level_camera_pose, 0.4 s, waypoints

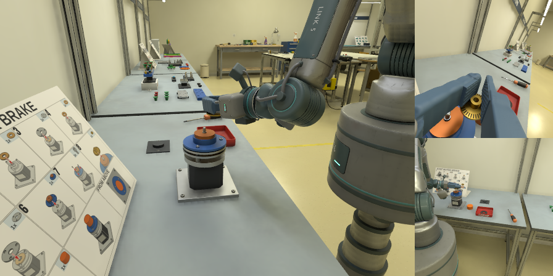R 9 165 631, -60 20 78, 79 -2 61, 7. Base. Camera 376, 0 38 92, 100 0 0
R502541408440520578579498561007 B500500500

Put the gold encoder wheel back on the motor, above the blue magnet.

R496545402440520577579498562000
